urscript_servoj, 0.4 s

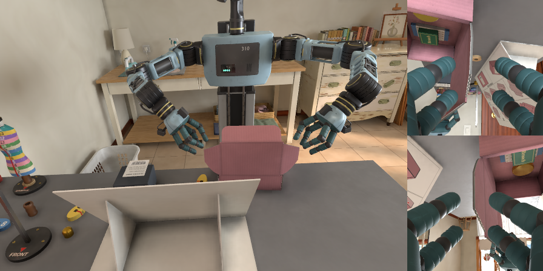R joints 73 46 -72 79 111 -63 -141, 590 -137 946, 17 67 -72, -97 26 1, 25, tips 19 -21 131, 19 20 131, -19 21 131, -19 -20 131. L joints 89 54 -96 78 130 -59 -153, 587 196 944, 18 -67 -72, 96 28 -2, 35, tips 18 25 131, 19 -26 131, -19 -25 131, -19 26 131. Torso joints 658. Base. Camera 1250 -34 1332, -88 -11 -47, -9 99 -6
servoj([1.2802, 0.8078, -1.2556, 1.3809, 1.9317, -1.1072, -2.4624]) # right
rq_move(198) # right
set_thumb([0.019, -0.021, 0.131]) # right
set_index([0.019, 0.020, 0.131]) # right
set_middle([-0.019, 0.021, 0.131]) # right
set_ring([-0.019, -0.020, 0.131]) # right
servoj([1.5593, 0.9361, -1.6817, 1.3539, 2.2723, -1.0226, -2.6665]) # left
rq_move(175) # left
set_thumb([0.018, 0.025, 0.131]) # left
set_index([0.019, -0.026, 0.131]) # left
set_middle([-0.019, -0.025, 0.131]) # left
set_ring([-0.019, 0.026, 0.131]) # left
set_torso([0.658])
set_base([0.000, 0.000, 0.0000])

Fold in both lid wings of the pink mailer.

servoj([1.2727, 0.7914, -1.2626, 1.3749, 1.9180, -1.0858, -2.4535]) # right
rq_move(209) # right
set_thumb([0.019, -0.016, 0.130]) # right
set_index([0.019, 0.016, 0.131]) # right
set_middle([-0.019, 0.017, 0.131]) # right
set_ring([-0.019, -0.016, 0.131]) # right
servoj([1.5620, 0.9497, -1.6992, 1.4038, 2.2406, -0.9610, -2.6171]) # left
rq_move(188) # left
set_thumb([0.018, 0.020, 0.131]) # left
set_index([0.019, -0.021, 0.131]) # left
set_middle([-0.019, -0.019, 0.131]) # left
set_ring([-0.019, 0.021, 0.131]) # left
